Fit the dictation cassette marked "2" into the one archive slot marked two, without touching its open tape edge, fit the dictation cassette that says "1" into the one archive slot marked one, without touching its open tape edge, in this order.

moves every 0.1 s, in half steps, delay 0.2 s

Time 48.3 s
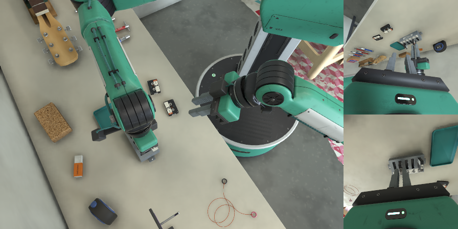C567 R484685305500600500448500585010e451640393 L517659320432573507475486404026e639651293

R512500611500512500527 L511504501467518502500
R512502611502512499500 L511504501468518504500
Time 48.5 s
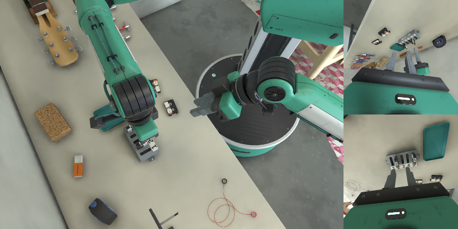C567 R485677312499600499451500587039e449637398 L519660320431573502467472410026e640649292

R514506611502512499500 L512502498468516504500
R514508609502512499500 L512502498467516502500
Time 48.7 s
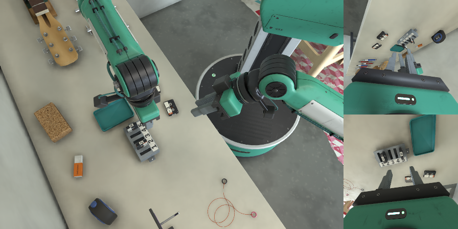C567 R486677324499600499454501589060e448634409 L520660320431572498462461416026e641647291

R511512608502514499500 L512502498467518502500
R510522598501514497500 L511504501467518502500
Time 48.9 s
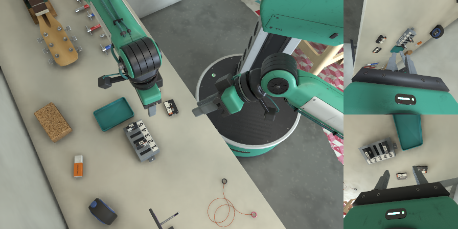C567 R487678335499600499458501591066e447630420 L521661320429570493457450424026e642646291

R510542577501514497500 L510504499468516504500
R506552553502512499500 L508502499471516503500
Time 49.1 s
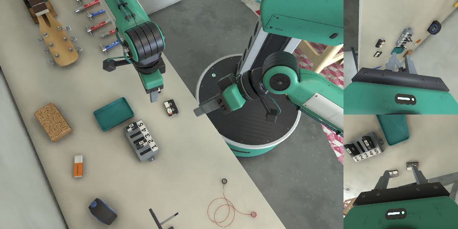C567 R488680347499600499463501593066e448625431 L522661320428569489453441434026e644644290

R505538528502508499500 L506502498482510502500
R503514510500504500500 L503500501492504501500
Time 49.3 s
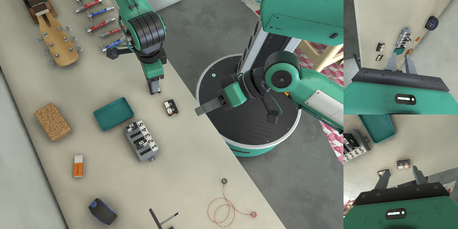C567 R489684355500600499468501595066e450620440 L522662320426566486450433445026e645643289

R503502503
hold
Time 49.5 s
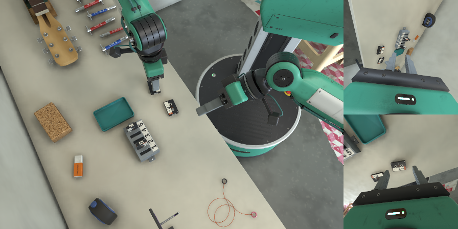C567 R489689359500600500471500596066e451618443 L523662319425565484449429453026e646642289

hold
hold
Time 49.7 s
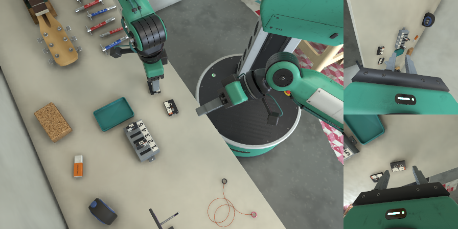C567 R489689359500600500472500596066e451618443 L523662319425564483448428454026e646642289

R505508494
R507518487
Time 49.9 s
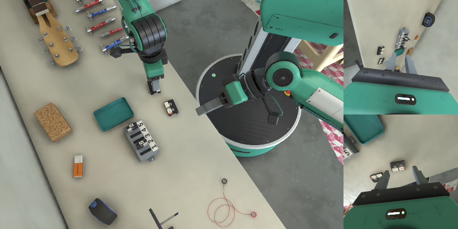C567 R489689359500600500472500596066e451618443 L523662319425565483448428453026e646642289

R507526489500498500500
R503526497
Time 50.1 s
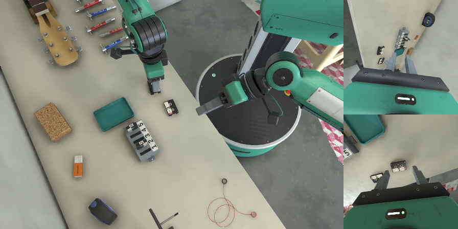C567 R490690358500600500472500596066e451619442 L523662320425565483448428453026e646642289

R503526501
R503524501
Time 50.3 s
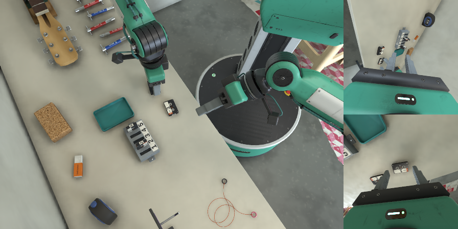C567 R490694357500600500471500596066e450620440 L523662319425565483448428453026e646642289

R503516501
R503508501
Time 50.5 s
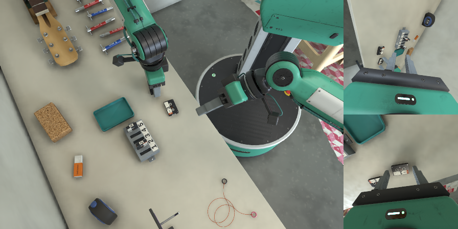C567 R490696357500600500471500596066e450621439 L523662319425565483448428453026e646642289

hold
hold
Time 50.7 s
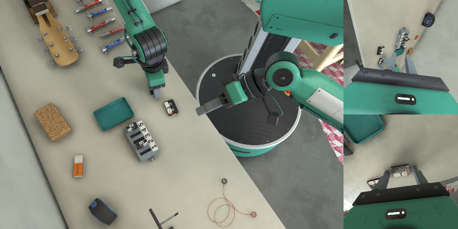C567 R490698357500600500471500596066e450621439 L523662319425565483448428453026e646642289

R501498502500500500460
R501498502500500500460
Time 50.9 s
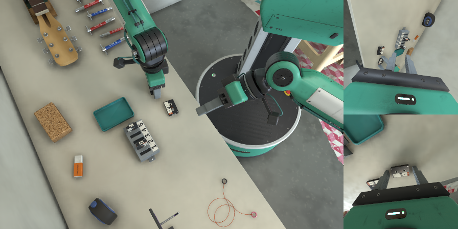C567 R490699357500600500471500596066e450622439 L523662319425565483448428453026e646642289

R503498501501500502460
R503498501501500502490
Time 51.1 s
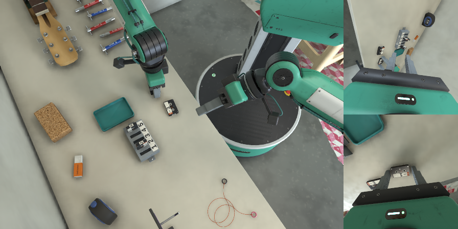C567 R490699357500600500471500596051e450621439 L523662319425565483448428453026e646642289

R503498501500500500490
R503498501500500500490
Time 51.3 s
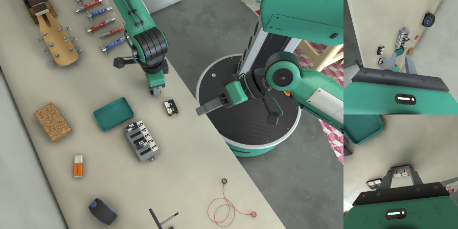C567 R490699357500600500471500596049e450622438 L523662319425565483448428453026e646642289

hold
hold
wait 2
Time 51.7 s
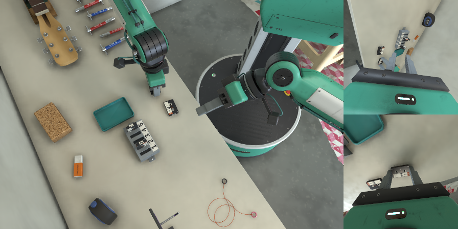C567 R490699357500600500471500596049e450622438 L523662319425565483448428453026e646642289

R506458498503500489500
R513420488508502479500
R525420459512500471500 L504498501494504500500
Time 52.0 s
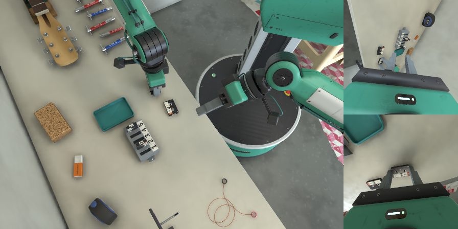C567 R491698357501600501471500596049e450622438 L523662319425565483448428453026e646642289

R535444426513500469500 L506500500486508502500
R541462405514500466500e487560387 L503502497484508501500
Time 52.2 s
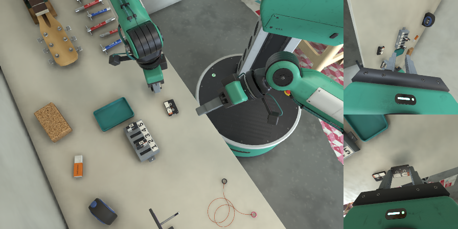C567 R492688355510599504471499596049e450621439 L523662320425564483448428454026e646642289

R546470399512500467500e495554380 L499504498484508501500
R544470400511500469500 L491508499484510501500
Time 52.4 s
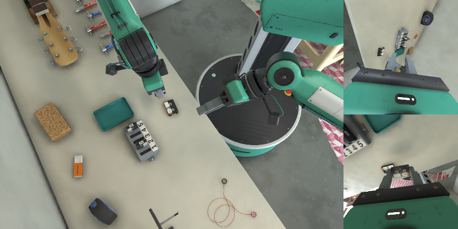C567 R496684346522597509471498596049e448626430 L523663319424563482447425460026e647641289

R544470402511500469500 L482514497484510503500
R542470403511500469500 L472518492484508503500
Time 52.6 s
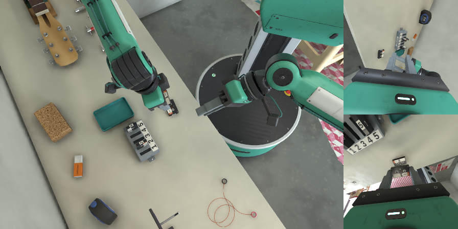C567 R499682337531594512471497596049e447632418 L523663319424562481446423465026e647640288

R540472409510502472500 L468522491485508500500
R525482442507502481500 L479516494490504501500
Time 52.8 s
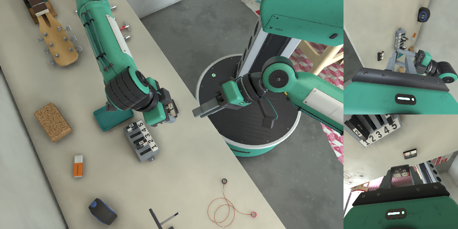C567 R504678324544588518470496595049e448637405 L520665318422560480446420473026e646641289

R512492479 L494504500496502501500
R504496501499500498500
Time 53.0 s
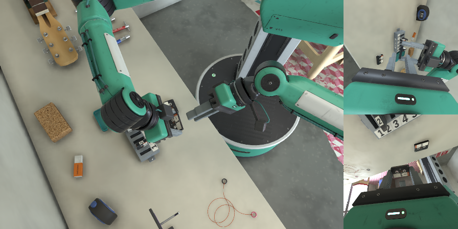C567 R508675314553582521470495595049e451641394 L516668317422559479445419478026e643641289

hold
hold
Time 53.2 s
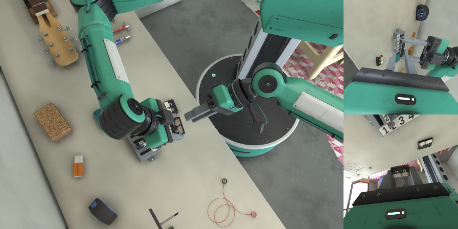C567 R509675313554581521470495595049e452642391 L516668317422558479445419479026e643642290

R502498499
L500500500
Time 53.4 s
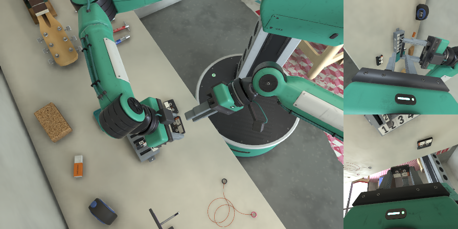C567 R509675313555581521470495595049e452642391 L516668317422558479445419479026e643642290

L484506497501498502500
L470514493
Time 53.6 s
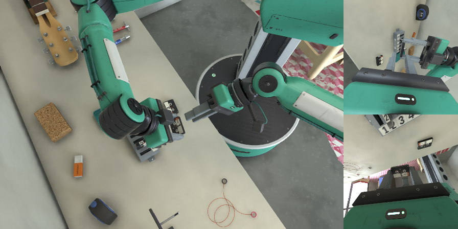C567 R509675313555581521470495595049e452642391 L516668317422558479445419479026e643642290

L466518492499498503500
L472516492
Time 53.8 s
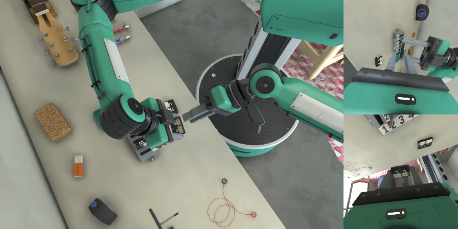C567 R509675313555581521470495595049e452642391 L514670316421558478446419478026e642642290

L484512497
L493504498
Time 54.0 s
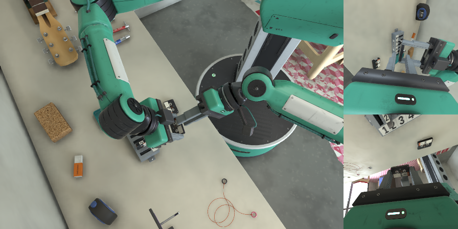C567 R509675313555581521470495595049e452642391 L510671315421558478446418478026e639644291

L498500501
hold
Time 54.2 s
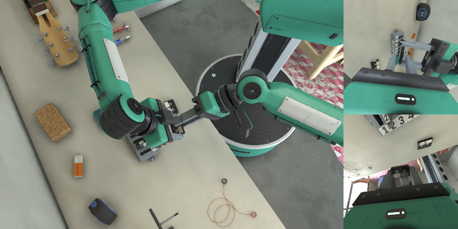C567 R509675313555581521470495595049e452642391 L508673315421557478447418478026e637645292

hold
L503498501500500500474
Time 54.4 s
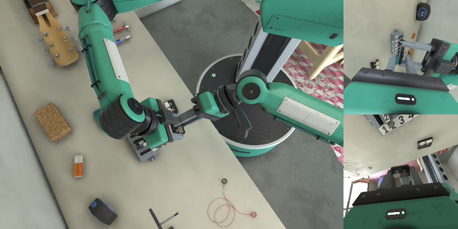C567 R509675313555581521470495595049e452642391 L508673315421557478447418479026e637645292

hold
hold
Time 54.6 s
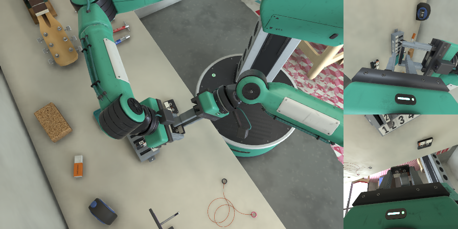C567 R509675313555581521470495595049e452642391 L508673315421557478447418479026e637645292

hold
hold
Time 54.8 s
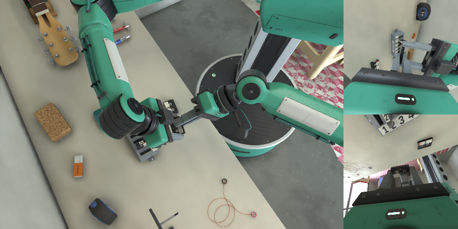C567 R509675313555581521470495595049e452642391 L508673315421557478447418479007e637645292

hold
R503498501500500500521
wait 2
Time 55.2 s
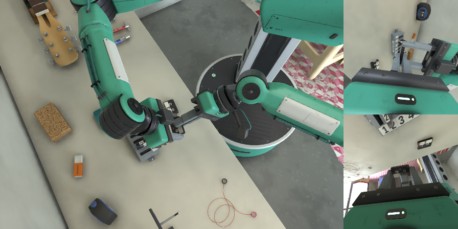C567 R509675313555581521470495595049e452642391 L508673315421557478447418479007e637645292

hold
R496488499
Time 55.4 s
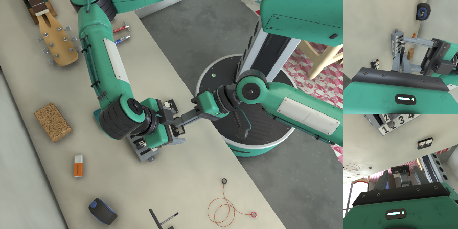C567 R509675313555581521470495595070e452642391 L508673315421557478447418479007e637645292

R481468493
R472454492 L503498501482514495500
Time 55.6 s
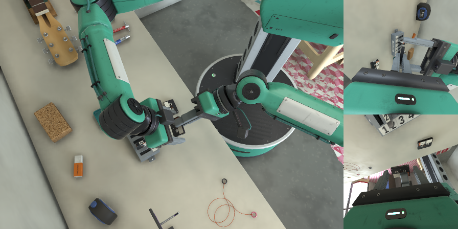C567 R509675313555581521470495595070e452642391 L508673315421557478447418478007e637645292

R472450496499500503500e498478494 L503498501451536486500
R480462502499500503480 L503498501428552479500
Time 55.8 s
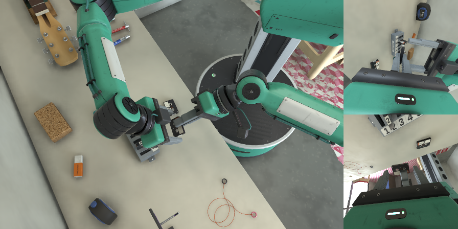C567 R506671312555581521470495595070e452641390 L508673315421557478446418480007e637645292

R490478507499500503500 L503498503419560475500
R499492509499500503468 L503498501419560475500e478384505
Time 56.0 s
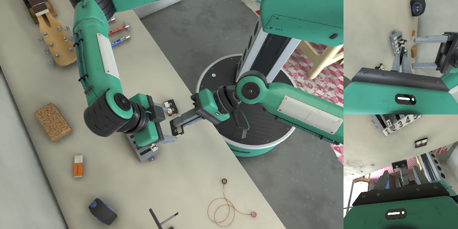C567 R503667312554581521470495595070e451639390 L508673314421557478442419499007e636639291

Re500500500 L504498501421558477500
L504498501426554477500
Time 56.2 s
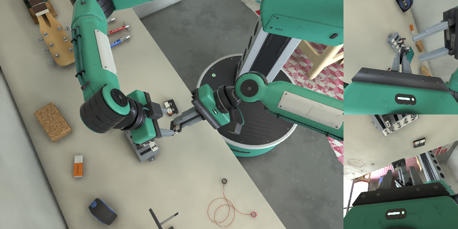C567 R502664312553582520471496595040e451638391 L508673315421557478440434545007e635628290

L504496501430550478500
L503502501444540482500
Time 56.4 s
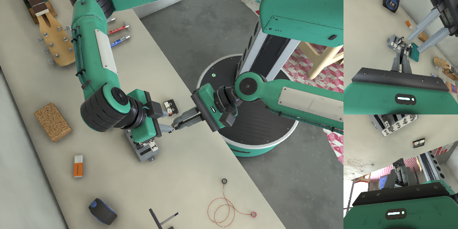C567 R502664313553582520471496595030e451638391 L508673315421557478448456573007e633616292

L502498499460528487500
L503498501477516493500
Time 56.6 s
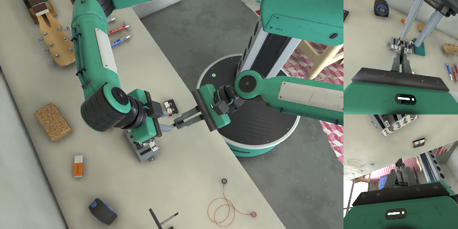C567 R502664313553582520470496595030e451637391 L508673315421557478457474587007e630605294

hold
R503498501 L503496501498502501500
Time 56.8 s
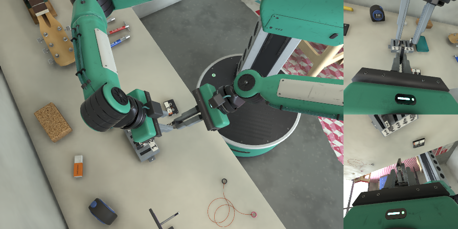C567 R502665313553582520470496595030e451637391 L508673315421557478467490594007e628599296

hold
hold
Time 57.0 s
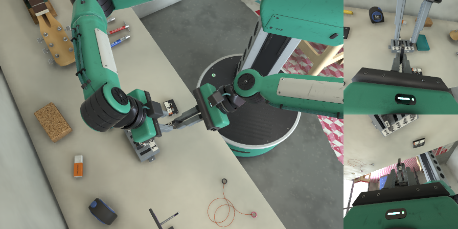C567 R502664313553582520471496595030e451637391 L508673315421557478469495595007e627598297

hold
R514516504500498500500
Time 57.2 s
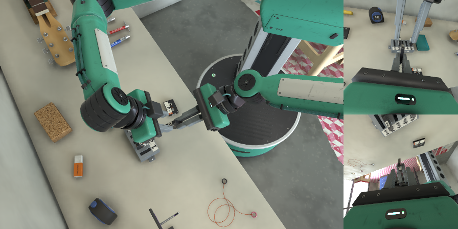C567 R502665313553582520471496595030e451637391 L508673315421557478470495595007e628598297

R525532507501496502500
R523530505
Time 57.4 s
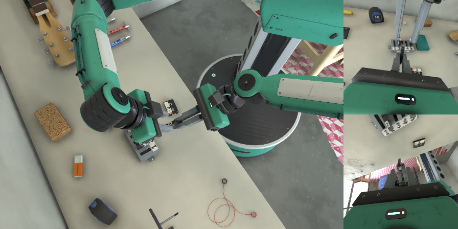C567 R502665313553582520471496595030e451637391 L508673315421557478470495595007e628598297

R514518504 L503498501
R508508504
